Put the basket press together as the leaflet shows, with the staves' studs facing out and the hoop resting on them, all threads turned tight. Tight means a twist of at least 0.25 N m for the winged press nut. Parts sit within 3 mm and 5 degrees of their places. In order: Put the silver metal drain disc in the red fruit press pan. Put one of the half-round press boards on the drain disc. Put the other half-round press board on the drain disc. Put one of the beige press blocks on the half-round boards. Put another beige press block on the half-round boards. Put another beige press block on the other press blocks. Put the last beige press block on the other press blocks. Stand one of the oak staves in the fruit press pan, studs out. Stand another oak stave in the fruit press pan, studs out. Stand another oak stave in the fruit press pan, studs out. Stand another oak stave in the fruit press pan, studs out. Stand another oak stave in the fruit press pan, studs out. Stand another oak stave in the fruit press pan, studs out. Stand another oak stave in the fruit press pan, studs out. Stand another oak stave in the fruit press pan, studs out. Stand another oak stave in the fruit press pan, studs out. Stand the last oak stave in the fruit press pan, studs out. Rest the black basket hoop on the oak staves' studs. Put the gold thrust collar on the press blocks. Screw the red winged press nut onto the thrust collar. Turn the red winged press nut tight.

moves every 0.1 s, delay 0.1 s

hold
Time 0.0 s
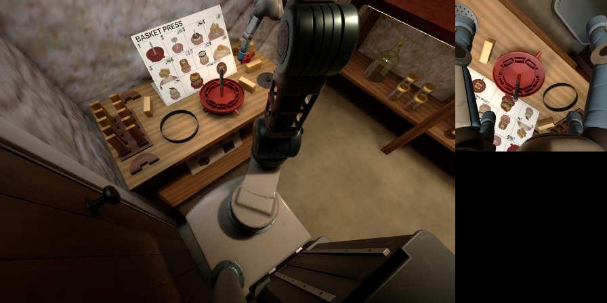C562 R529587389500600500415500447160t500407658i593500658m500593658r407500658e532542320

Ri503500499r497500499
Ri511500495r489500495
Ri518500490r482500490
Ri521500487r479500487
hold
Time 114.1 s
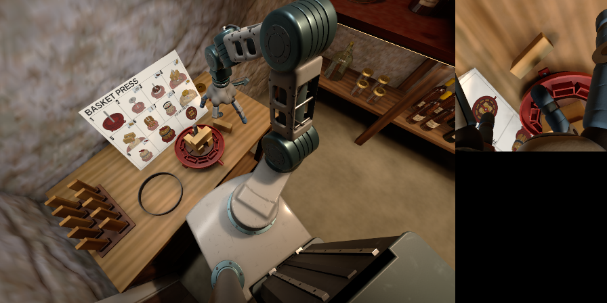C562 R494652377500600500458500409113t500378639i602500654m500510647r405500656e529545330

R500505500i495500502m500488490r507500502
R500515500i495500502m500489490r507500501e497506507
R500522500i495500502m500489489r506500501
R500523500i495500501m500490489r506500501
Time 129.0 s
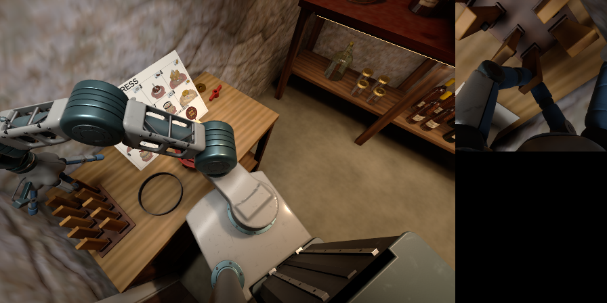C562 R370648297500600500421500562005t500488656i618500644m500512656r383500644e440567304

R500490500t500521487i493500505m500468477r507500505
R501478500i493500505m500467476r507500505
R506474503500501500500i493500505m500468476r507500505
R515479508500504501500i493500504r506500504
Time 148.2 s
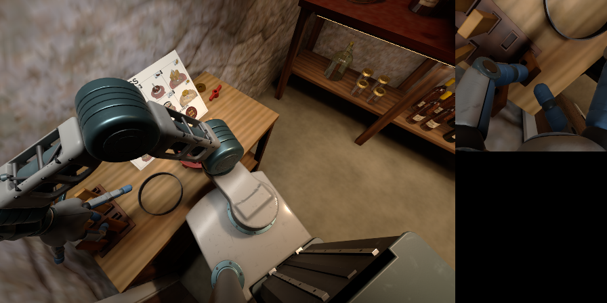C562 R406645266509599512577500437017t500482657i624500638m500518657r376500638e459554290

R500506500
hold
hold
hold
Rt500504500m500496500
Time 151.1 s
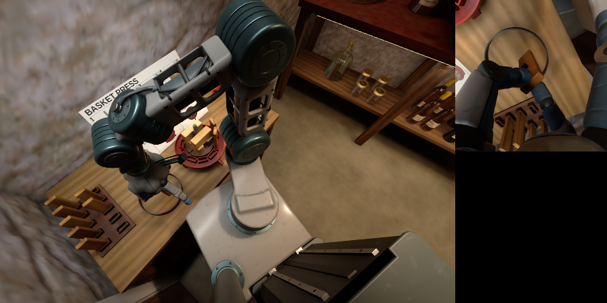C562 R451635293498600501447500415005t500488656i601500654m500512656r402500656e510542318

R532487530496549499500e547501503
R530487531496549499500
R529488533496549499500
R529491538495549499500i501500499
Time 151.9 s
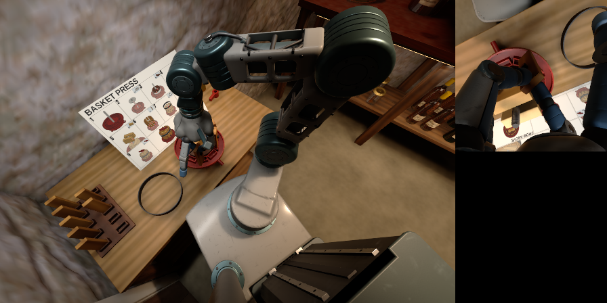C562 R478629327493599490411498545005t500488656i599500655m500512656r403500656e548543311

R520514532497522500500
R511511519499512500500
R505506508
hold
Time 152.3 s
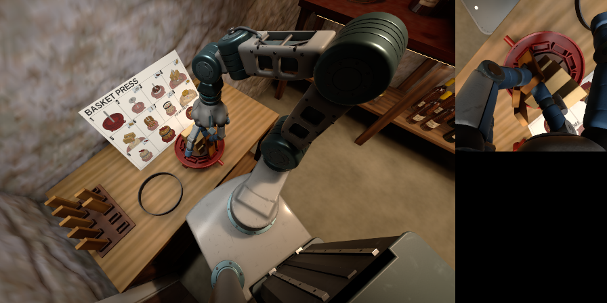C562 R484633336490599488423500563005t500488656i597500656m500512656r403500656e547542309

hold
R499499499
R499500500500500500500
R499501501
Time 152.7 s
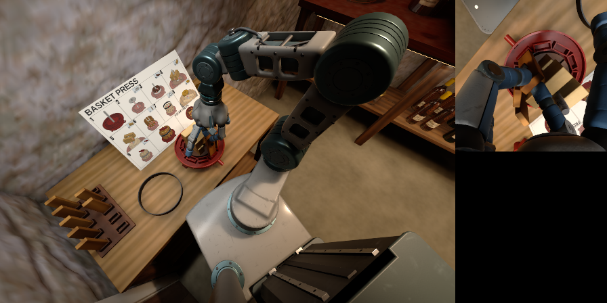C562 R484634336490599489422500563005t500488656i597500656m500512656r403500656e547542309

R499503502
R500505501
R500506500
R500506500
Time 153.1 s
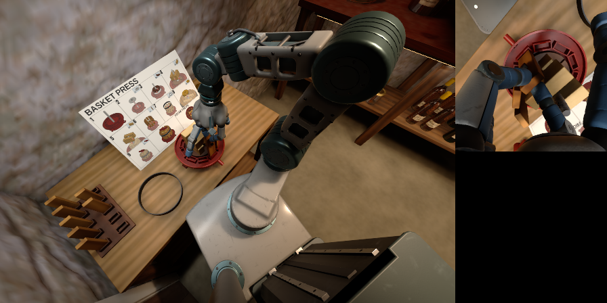C562 R484635336490599489423500563005t500488656i597500656m500512656r403500656e547542310

R500506500
R500506500
R500505500
R500505500
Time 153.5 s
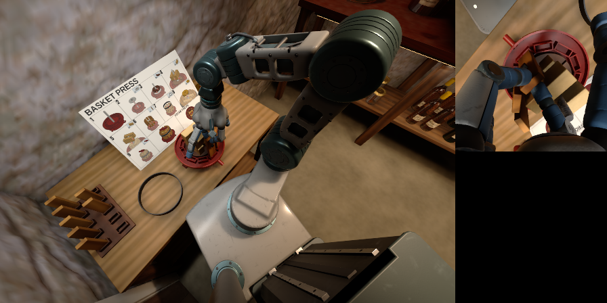C562 R484638336490599489423500563005t500488656i597500656m500512656r403500656e545542311

R500506500
hold
R500502500
hold
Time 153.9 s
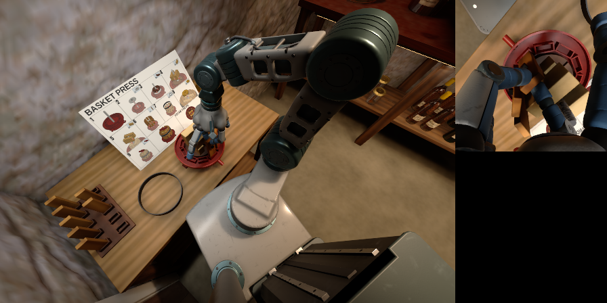C562 R484640336490599489422500563005t500488656i597500656m500512656r403500656e545542311

hold
Rt500521486m500465473
R500499500t500511494m500482489
Rt500499500m500501500
Rt500498500m500502500
Rt500498500m500502500
hold
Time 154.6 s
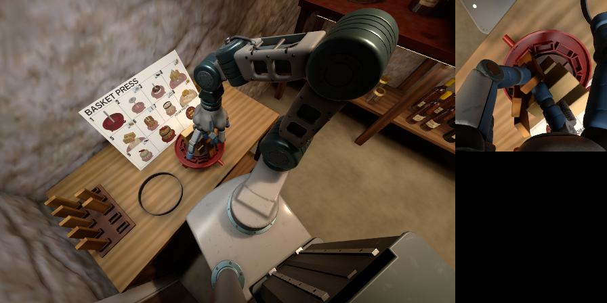C562 R484640336490599489423500563010t500486656i597500656m500515657r403500656e545542311

hold
R500499500
hold
R499492499
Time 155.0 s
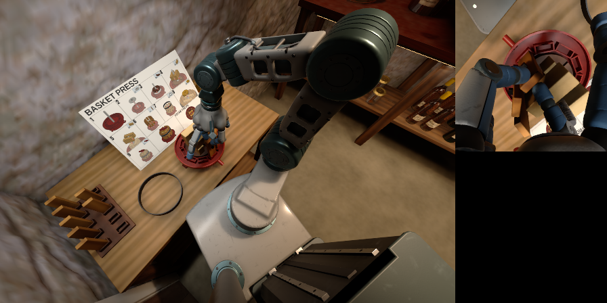C562 R484639336490599489423500563011t500485656i597500656m500515656r403500656e545542311

R496482497499501500500t500499500i512500494m500501500r488500493
R486479492498502499500t500498501i518500489m500502501r485500491
R472485485498504497500t500497501i517500489r482500489
R458492478498506496500i514500490m500502501r487500491
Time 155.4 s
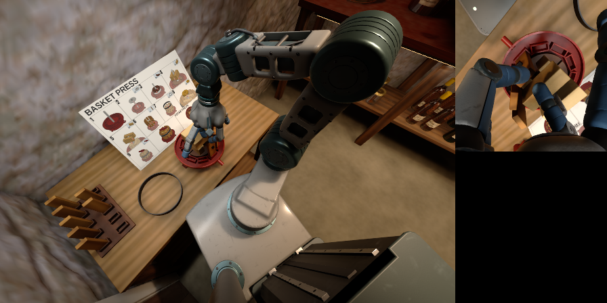C562 R481634335491599488424501565013t500484656i607500651m500516657r394500651e545542311

R448496472498507496500i511500492r488500491
R444499468498506498500i507500495r492500493
R444502466499505499500i504500496m500501500
R445504466501504500500
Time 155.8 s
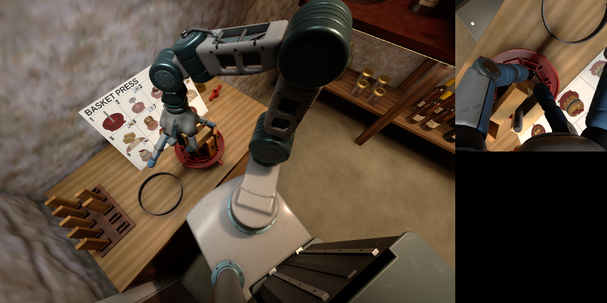C562 R462631323495599486430507571016t500482657i622500640m500517657r379500641e531542318

R444505466502502501500
R444506466503500502500r499500499
R444507467503498502500
R443507469502497502500e446510492
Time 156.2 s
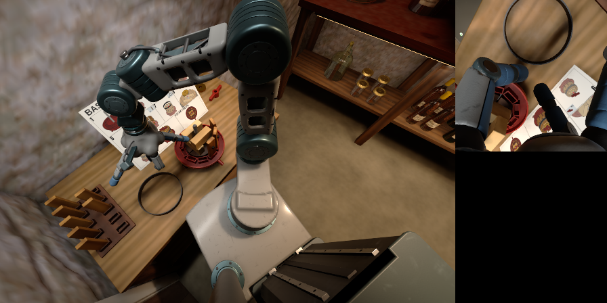C562 R439633309495599489432505573017t500482657i624500639m500518657r376500639e509542320

R442506471501496502500e446514490
R443506471501495502500
R442506471501495501500
R443507471501496501500
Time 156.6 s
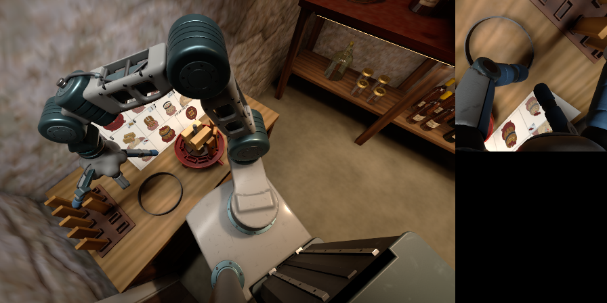C562 R415636296494599491428502570017t500482657i624500639m500518657r376500638e485547315

R445508473501496501500
R455509478501496502500
R468511484501497502500
R482509492
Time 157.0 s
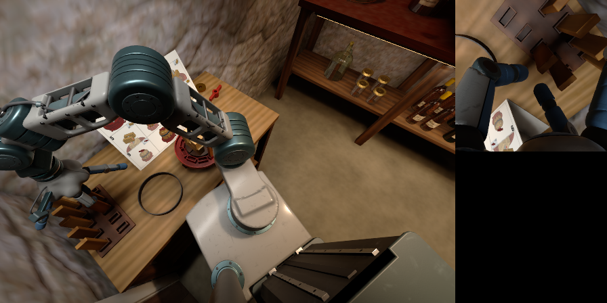C562 R393639284495600492424501565017t500482657i624500639m500518657r376500638e463555307

R493504498
hold
hold
hold
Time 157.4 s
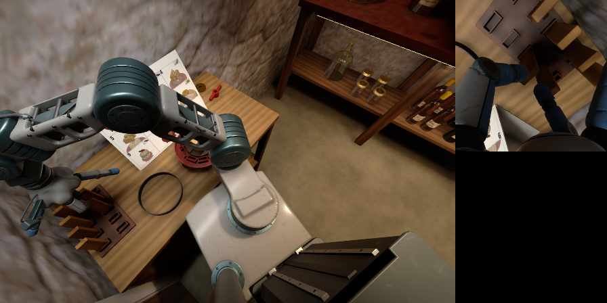C562 R388642281494600492424500564017t500482657i624500639m500518657r376500638e459557305

hold
hold
R500512500500499500500
R500523500501498500500
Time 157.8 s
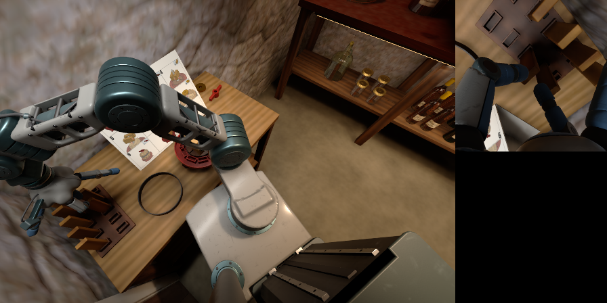C562 R388642281493599492424500564017t500482657i624500638m500518657r376500638e459557305

R500518500
R501506500500499500500
hold
hold
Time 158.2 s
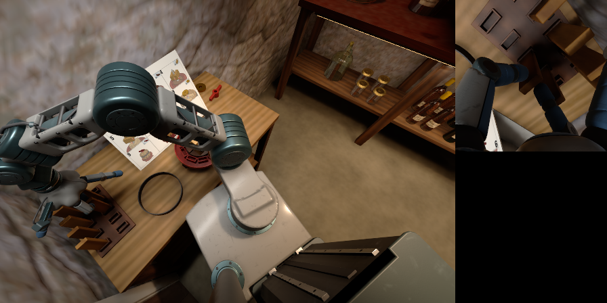C562 R388648281494600493422500563017t500482657i624500638m500518657r376500638e457558304

hold
R500500500
hold
Rt500504500m500495500
hold
Rt500504500m500495500
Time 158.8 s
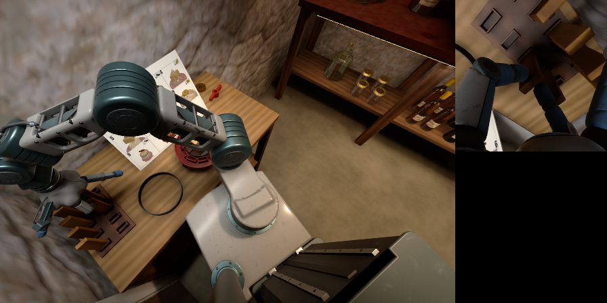C562 R388648281494600493422500563015t500483657i624500638m500517657r376500638e457558305

Rt500501500m500499499
Rt500509495i499500501m500485491r502500502
Rt500518489i495500504m500472481r505500504
R500499500t500522485i493500506m500466475r507500506
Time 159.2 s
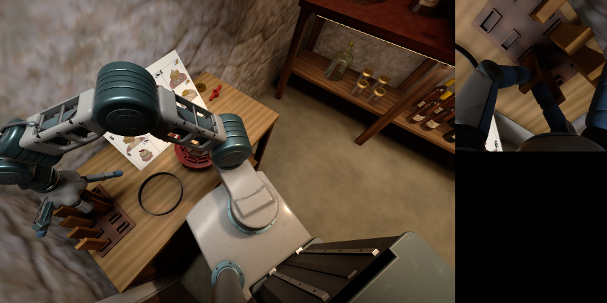C562 R388648281494600493422500563008t500486657i624500639m500513657r376500638e457558305

Rt500523485i493500506m500465474r507500506
Ri493500505m500465473r507500505
R500498500t500522485i493500505r507500505
R500491500i493500505r507500505
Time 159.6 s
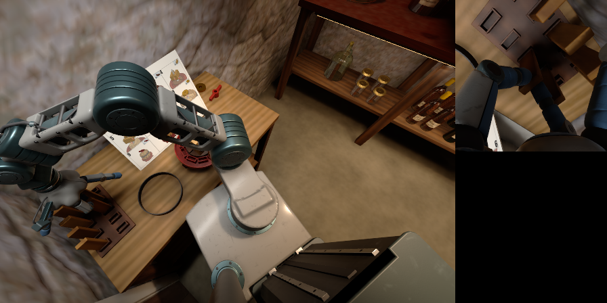C562 R388648281494600493422500563005t500488656i616500645m500512656r384500645e457558305

R500479500i493500505r507500505
R505473502500496500500i493500505r507500505
R513476505501489500500
R525483512502479500500i498500501r502500501
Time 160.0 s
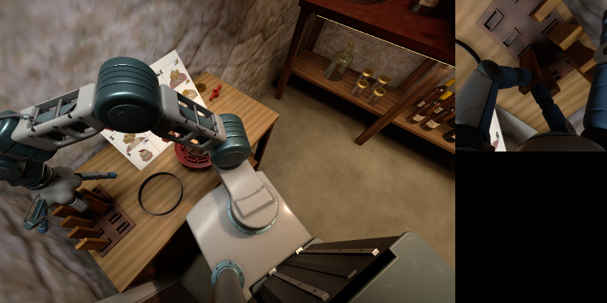C562 R389641282494600493421500561005t500488655i607500651m500512656r393500651e460556305

R539489518503467499500i502500498r498500499
R550493524504458499500
R555495527503453499500i498500501r500500499
R557495527503452499500i494500503r499500499
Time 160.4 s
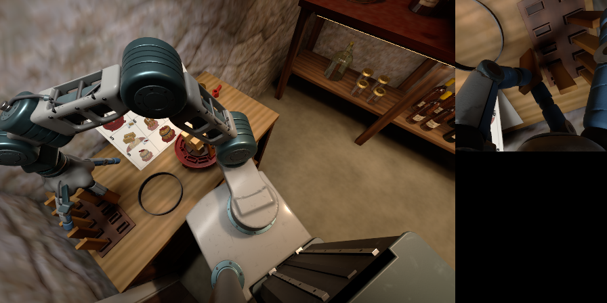C562 R404635289497600495402498522005t500488655i607500651m500512656r393500652e473550310

R557495527502453499500r500500499
R558495526502453498500i495500502r504500502
R558495524501454498500i495500502r506500503
R559495523501455498500r507500504
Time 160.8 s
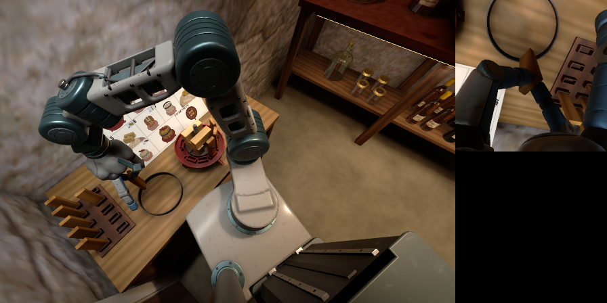C562 R427633300500600497411499454005t500488655i601500654m500512656r394500651e494545316

R559495522500455498500
R558496525500455497500r505500502
R556497529500456496500
R551498534500458496500
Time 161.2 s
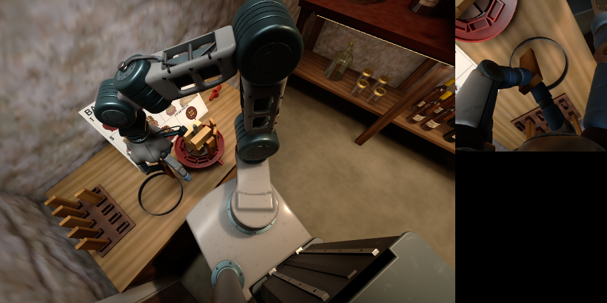C562 R452631310503600498458500409005t500488655i598500655m500512656r401500655e517542320

R545500537500460496500
R536503535500466497500
R525506528500476497500
R514507517501486498500
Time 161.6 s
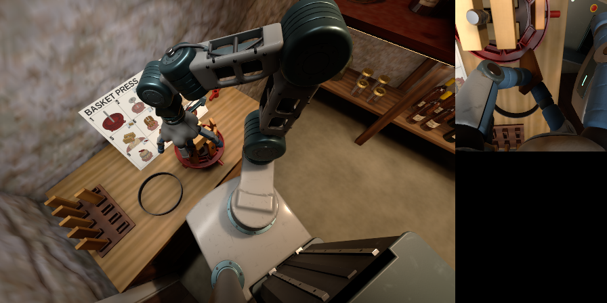C562 R471632325507600501513500401005t500488655i598500655m500512656r403500656e533542319

R505504507
R501501502
hold
R500500500
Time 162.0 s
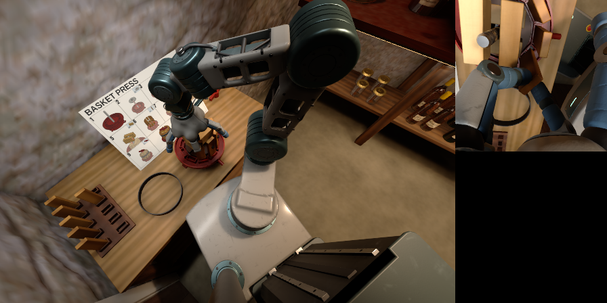C562 R474633329509600502526500403005t500488655i598500655m500512656r403500656e535542318

hold
R502501500
R502503499
R502505499
R500506500
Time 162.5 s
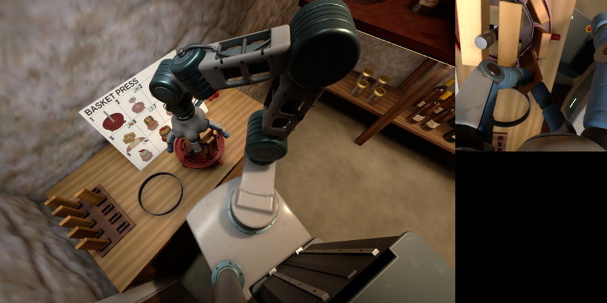C562 R475634329509600503525500403005t500488655i598500655m500512656r403500656e535542318

R500506500
R500505500
R500505500
R500506500
